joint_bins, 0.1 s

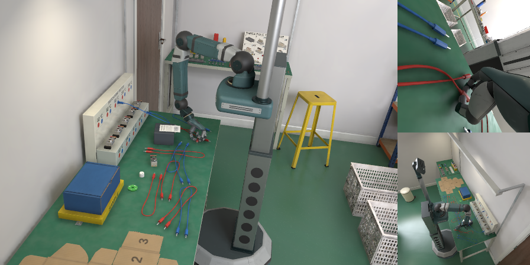R joints 21 77 109 36 147, 255 -70 798, -4 36 -93, -100 -8 1, 0, tips 18 36 105, 19 58 107, 7 45 63. Torso joints 830. Base. Camera -49 1718 1824, 15 -87 -47, -97 -21 8

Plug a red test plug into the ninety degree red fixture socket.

132 133 118 143 105 0 128 127 128 128 128 128 128 128 128 128 128 128 128
